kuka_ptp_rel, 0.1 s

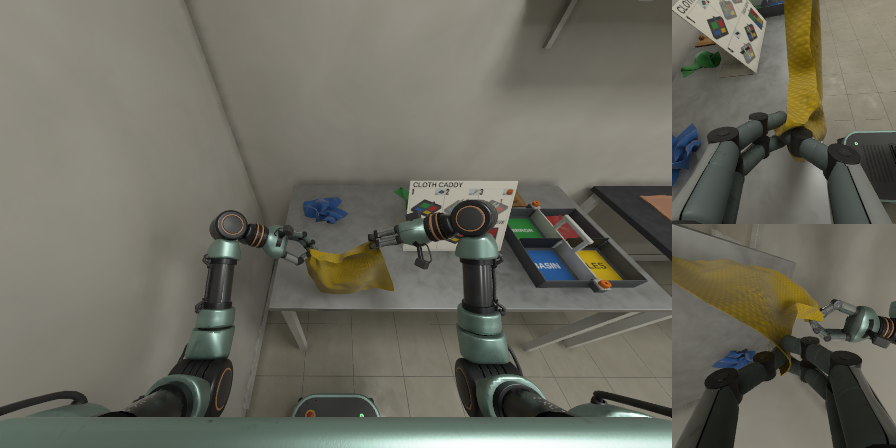R joints 14 8 121 55 -104 -78, 480 -101 1137, 24 70 -68, -37 71 60, 0, tips 0 -4 143, 12 5 145, -12 4 144. L joints 14 3 103 54 -99 12, 504 73 1063, 14 -76 -63, -98 0 -21, 0, tips 0 1 142, 12 -5 145, -12 -3 145. Torso joints 851. Base. Head 0 49. Camera 132 0 1610, 66 0 -75, 0 -100 0

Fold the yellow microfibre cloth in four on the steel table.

R: PTP_REL {A1 0.10, A2 0.04, A3 -0.50, A4 -0.07, A5 -0.13, A6 -4.05}
L: PTP_REL {A1 -0.04, A2 0.41, A3 0.54, A4 0.22, A5 -0.13, A6 0.03}
